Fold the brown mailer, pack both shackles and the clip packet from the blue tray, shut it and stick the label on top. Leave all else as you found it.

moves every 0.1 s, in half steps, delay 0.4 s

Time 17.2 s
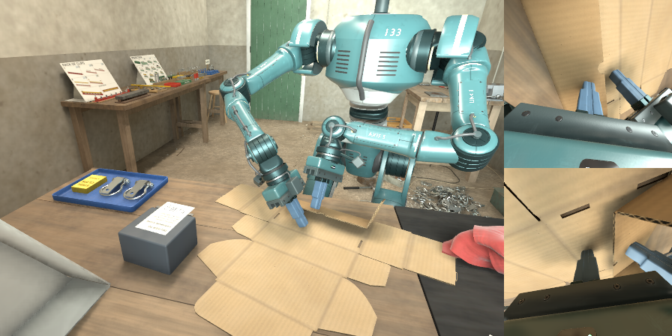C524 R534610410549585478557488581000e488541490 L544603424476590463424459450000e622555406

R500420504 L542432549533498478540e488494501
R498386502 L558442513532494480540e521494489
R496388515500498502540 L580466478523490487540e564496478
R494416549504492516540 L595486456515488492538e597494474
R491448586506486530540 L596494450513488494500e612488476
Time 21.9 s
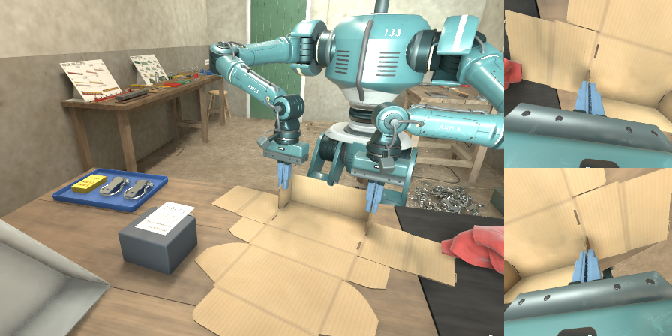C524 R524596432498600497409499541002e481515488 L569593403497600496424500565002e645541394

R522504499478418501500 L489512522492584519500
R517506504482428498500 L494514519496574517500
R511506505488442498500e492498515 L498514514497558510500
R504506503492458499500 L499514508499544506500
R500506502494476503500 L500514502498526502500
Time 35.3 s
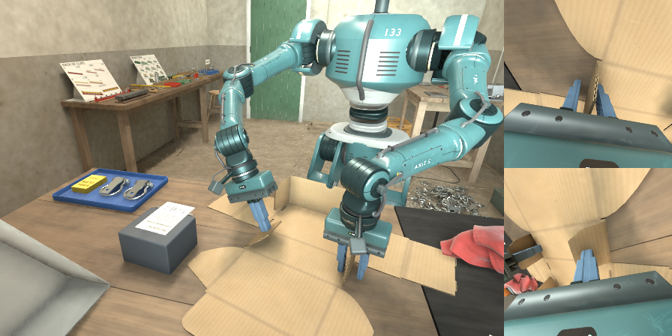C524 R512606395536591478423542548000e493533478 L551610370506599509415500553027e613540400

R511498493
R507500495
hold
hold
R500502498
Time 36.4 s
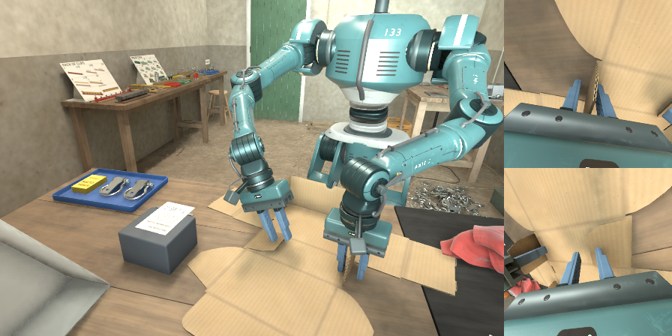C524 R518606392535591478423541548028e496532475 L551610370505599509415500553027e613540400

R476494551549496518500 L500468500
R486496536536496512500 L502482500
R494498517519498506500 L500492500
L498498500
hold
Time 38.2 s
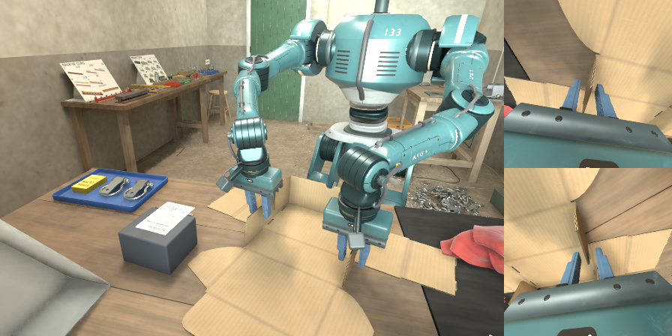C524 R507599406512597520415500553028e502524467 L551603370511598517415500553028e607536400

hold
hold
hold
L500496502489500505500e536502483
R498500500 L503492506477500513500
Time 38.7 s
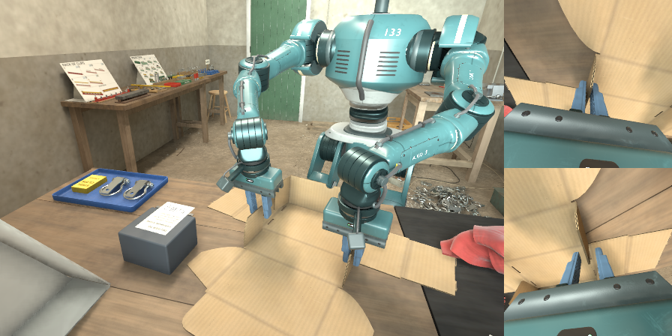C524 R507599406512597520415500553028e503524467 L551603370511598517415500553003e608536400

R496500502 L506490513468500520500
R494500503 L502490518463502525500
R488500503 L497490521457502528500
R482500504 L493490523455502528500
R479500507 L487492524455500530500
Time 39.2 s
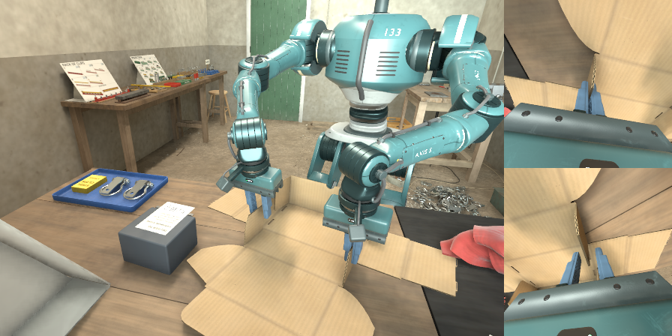C524 R506599406512597520415500553028e502524467 L551601371505600507415501552002e620537396

R477500507e492492503 L485496526457500528500
R479500507 L485496522463502525500
R482500504500500500472 L486498518470502520500e517512504
R490500501 L493500509481500512500
hold
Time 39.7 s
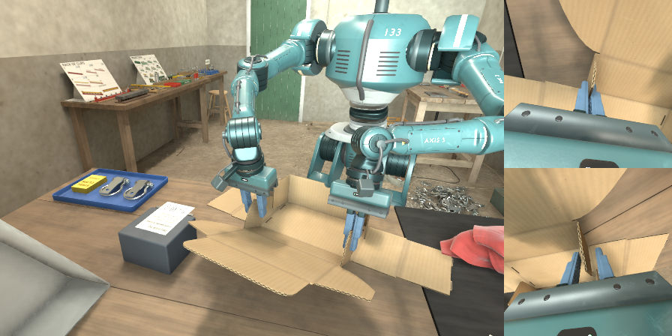C524 R503599408513597520415500553028e501524468 L550598376482593469415501552002e636542395

hold
L498502498
hold
hold
hold
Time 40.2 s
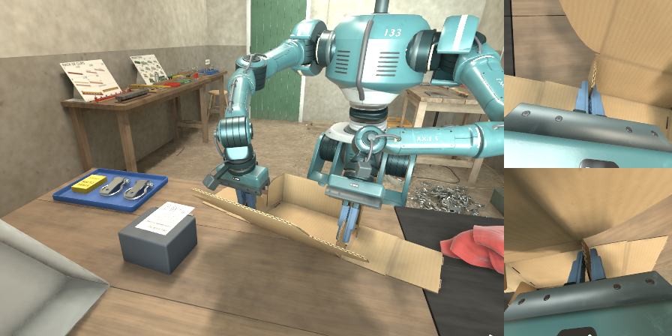C524 R499599408513597520415500553003e500523468 L548598380472584454415500553002e638543395

L498502498500500502520
hold
hold
hold
hold
hold
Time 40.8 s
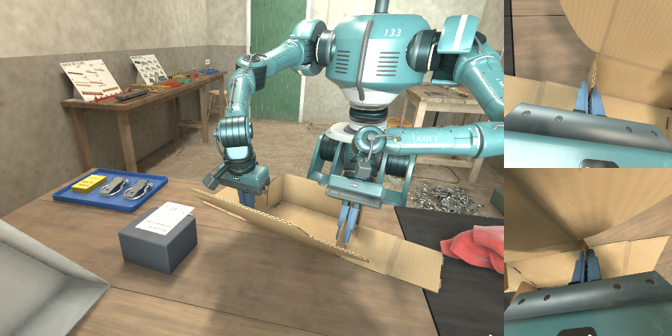C524 R500599408513597521415500553002e501523468 L548598380472584454415500553012e638544395

L507478511
L522442531
R500500502495500505500 L541424537508502501478
R500500504489500507500 L560438525526504501500
R503500508481500512500 L577458502544506500500
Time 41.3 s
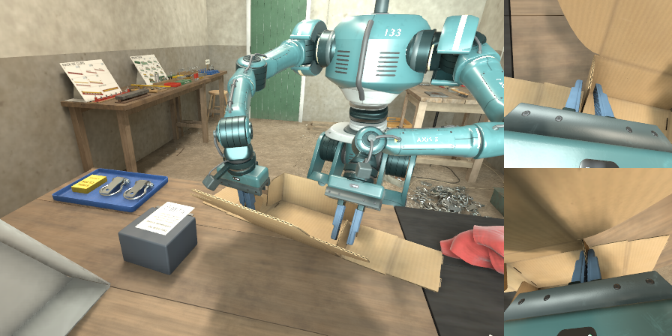C524 R500599408513597521415500553002e501523468 L548598380471584454415500553022e639543395

R505500509474500517500 L585472489555510501500
R506500513468500520500 L591478485561510502500
R506502515468500520500 L591482483563510504500
R508506515468500520500 L590488477557508507500
R508508515470500520500e472482536 L589498469546508512500
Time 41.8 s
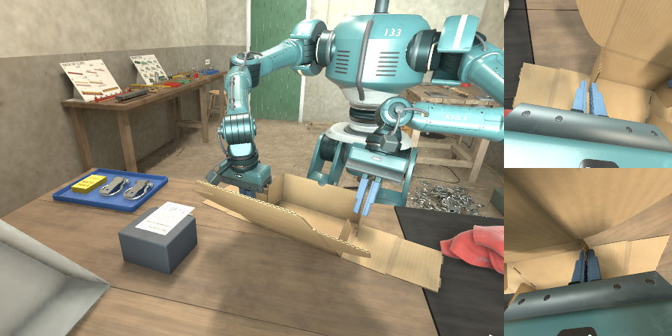C524 R500599410507599512415500553002e491520476 L562583385469591474417488554000e657535393

R508510517470500520500 L590510461534506518500
R508514517470500520500 L589524453525502521500
R508516517474500517500 L586534449519500524500
R506518515478500515500 L586538447515500524500
R505518511483500510500 L567530457510500519500
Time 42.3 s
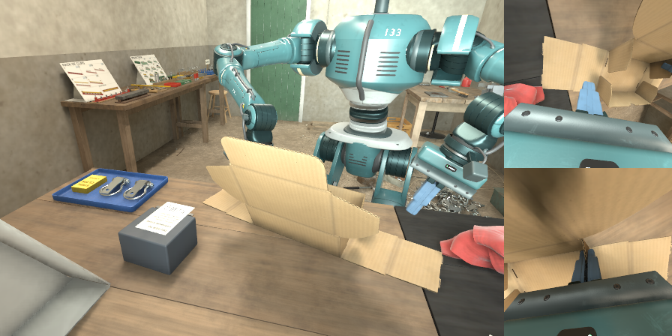C524 R502598413489598483415500553002e482515487 L586580379462590521424457548000e677530399

R503518508491500505500 L533516478505500509500
R501518506496500502500
hold
hold
hold
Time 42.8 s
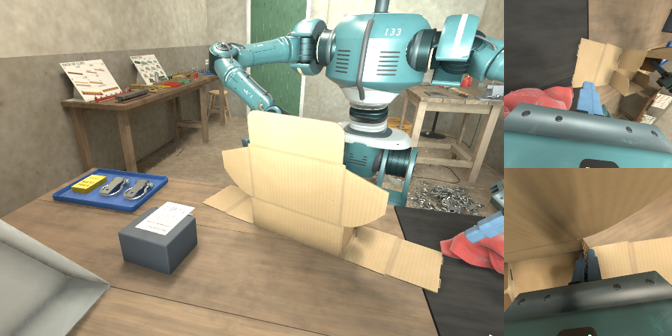C524 R504598416475588460415500553002e479517492 L606588367446577533434437540000e685530404

hold
hold
L498500498
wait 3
R499518506496500497500 L497504494500504500500
R497518508489500493500 L495504491500508500500
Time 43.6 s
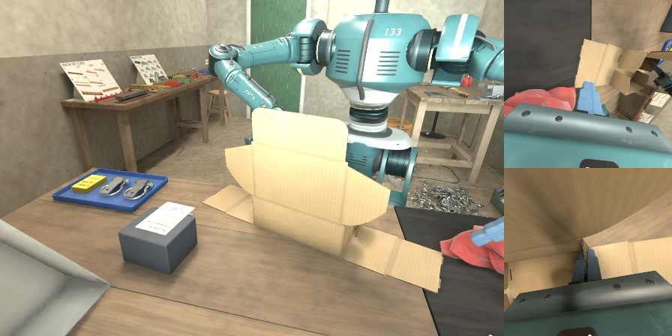C524 R505598416474587458415500553002e479517493 L606588367446577533434437541000e684530404

R495518509489500489500 L493506493
R493518507492502485500 L494508497502502502500
R493518507492502483500e488510532 L492512501
R491518507491500479500e488506536 L491514505500500500500e498500496
R491518505491500479500e488508536 L485516510
R493518505494500483500e493508525 L481516510
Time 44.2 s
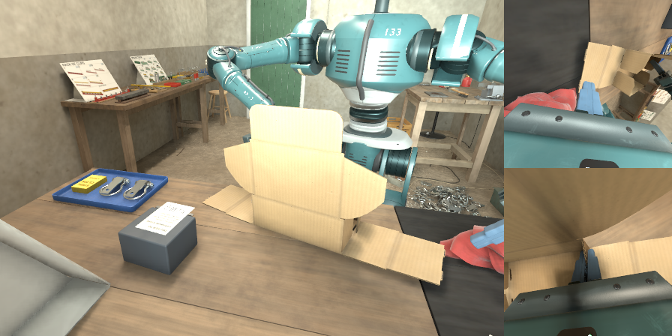C524 R504598417478584451415508552002e476519499 L605588366447577535436436543000e682532402

R496518502497500490500e496510517 L475520513
Re500506502 L474520515
L468516520
L467510522
R500516500504502498500 L466500520
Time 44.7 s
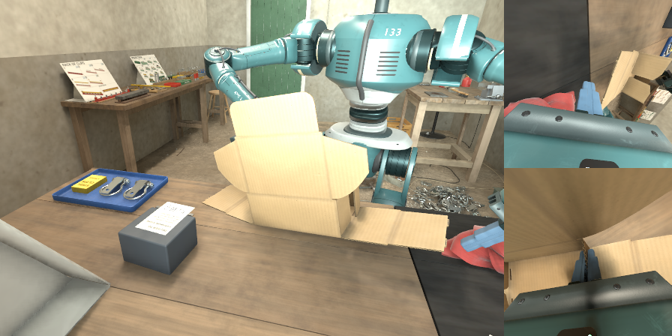C524 R502599418490582443417525550002e473520507 L601592368447577536436436543000e680533402

R502516500506502501500 L468488520500500500514
R508516497514502512500 L472472516502500504500
R511516495519500524500 L474460515505500505528
R511516495521500524500 L464446521502500504500
R507516495518500518500 L451438530500500500525
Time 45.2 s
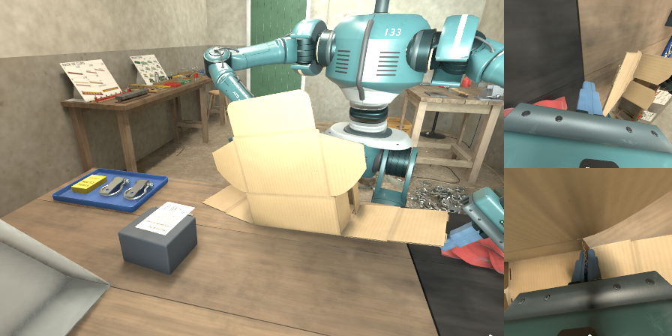C524 R502599418490582443418525551002e473520506 L593594374447577536436436543000e678535401

R506518497514500512500 L438440540498500496500
R504518500509500507500 L429452545495500493521
R500518502506498503500 L422468550493500491500e453496476
L418484553493500489519e440500475
L420508552493500489500e433510478
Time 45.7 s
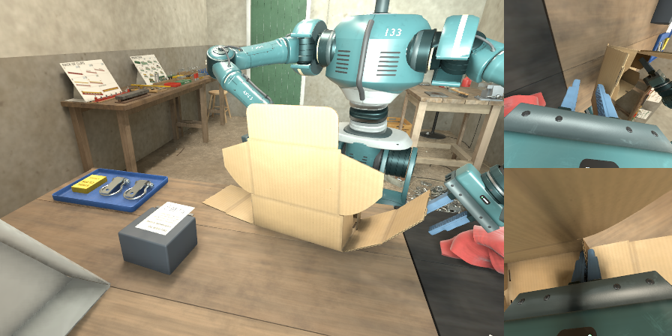C524 R504598417474585453415504553002e478518495 L584582380446576536437435542040e676533399

L427528545493500489517
L446546535492500487500
R498518502 L463552523490500485500
L474552515487500479496
R498518502504502498500 L481544510482500472486
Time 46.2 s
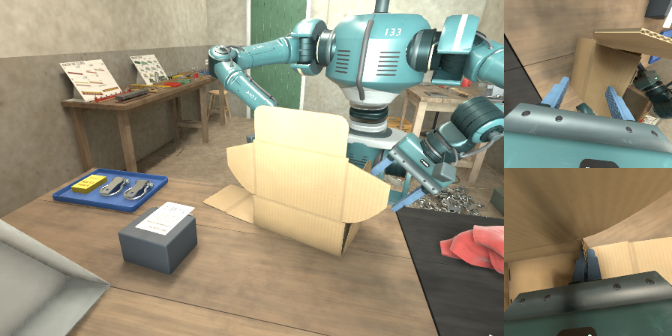C524 R505598417472584454415500552002e478518494 L564577393453583531431444546074e661534394

L485534508478500467500
L489528505477500465491
L491528505478500467500
L490534503478500469500
L492538503480500472500
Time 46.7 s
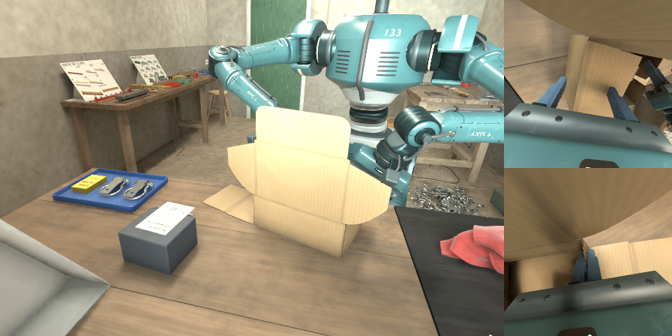C524 R505598416472584455415500553002e478518493 L556589399469593520423463551068e646537392

L496542500485500478500
L498546500492500487497e469506508
L500548500
L502544500500502498490
L507540495502502500465
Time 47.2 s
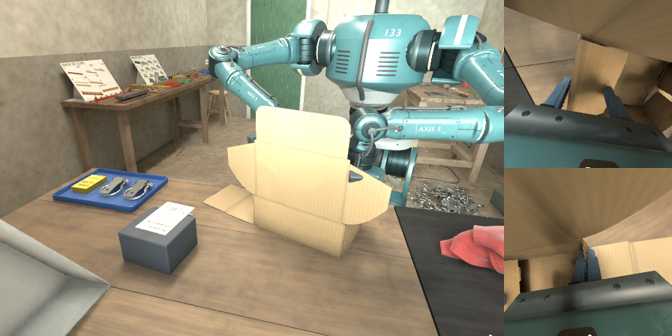C524 R505598416472584455415500553002e478518493 L554596400496600502417496555063e630536393

L507530495
L509522495502500500490
L510514497500500500464
L513506490
L515502488
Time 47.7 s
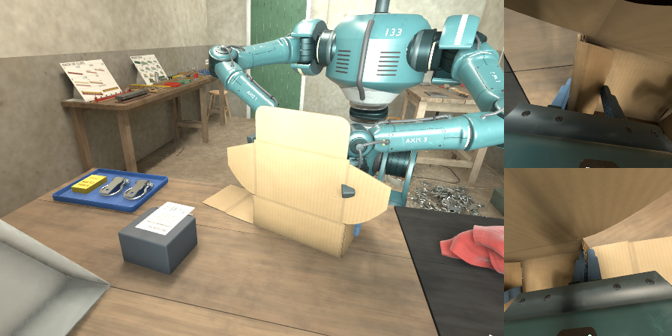C524 R505598417471585455415500553002e478518493 L556605398500600500417500555040e630538394

L515504488
hold
hold
L500518498500502498497
L502528498
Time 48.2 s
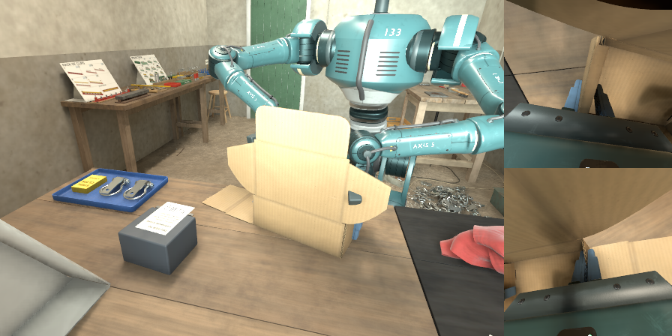C524 R505598417471584455415500553002e478518493 L559607397499600500417500555013e633539393

L502542498
L502550498502500498506
L502544500
hold
hold
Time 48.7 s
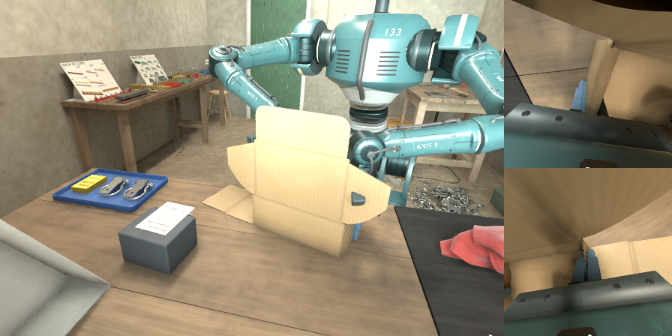C524 R505598417471584455415500553002e479518493 L559607396499600499417500555009e633539394

hold
R500516500505500495520 L502518502502502498490
L502504502
R498514498504500498500 L502500502
R500494504
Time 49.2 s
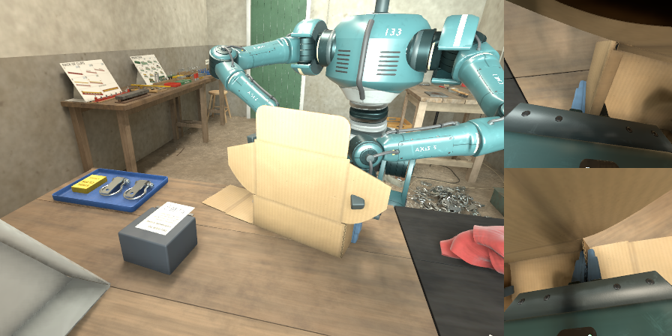C524 R505598417471584454415500553002e479518493 L559609396499600499417500555009e633540394

R515462522502502498500
R525430541505504493478e486456520
R509426555510502481500
R482442563514498468500
R452460567516494454500
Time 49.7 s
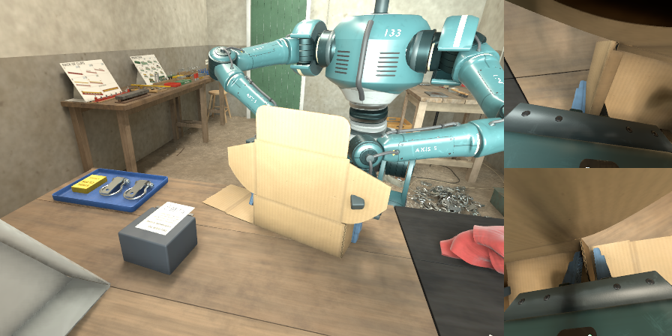C524 R505599418472586456415500553022e478518494 L559609396500600499417500556009e633540394

R436472565517490445500
R427480562515490442500
R427488562513490442500
R425500560504492449500
R421514558497494458500
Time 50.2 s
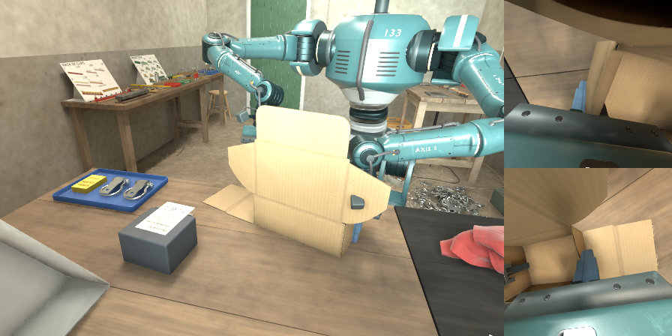C524 R502584433496594466417516553000e470508517 L559609396500600499417500556009e633540394

R419532559490496467500e504524546
R420542554485498474500
R424548552483498478500
R431544545485498480500
R453530530490500487500
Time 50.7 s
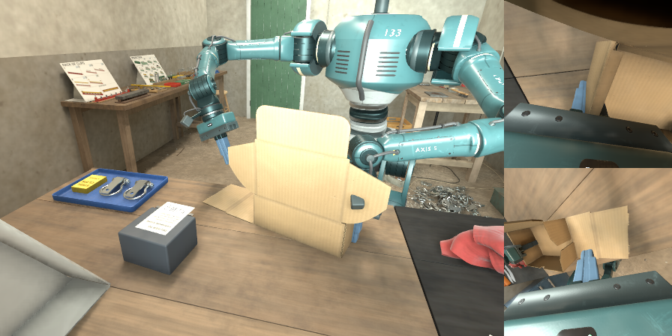C524 R482584449540587472428549549000e470513535 L559609396500600499417500556009e633540394

R479514513495500495500
R494504503498500498500
hold
R500502500
hold
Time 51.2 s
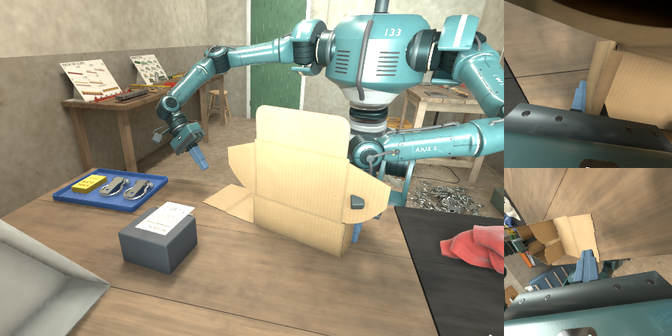C524 R466594460555575463438567542000e471520538 L559609396500600499417500556009e633540394

hold
hold
L502500500
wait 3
R506502501 L502502500505500505500
R512504502500502500500 L502500500510500513500
R514508500 L502500500514500518500
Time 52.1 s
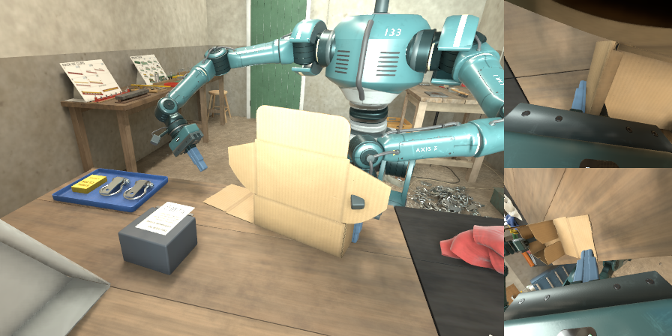C524 R466594460555574462438567541000e471520538 L559609396500600500417500556009e634540394

R512512497 L502500500515500520500
R515516490 L500502500514500518500
R519518488 L500502500512500515500e524498499
R522518483
R526516481 L502502500
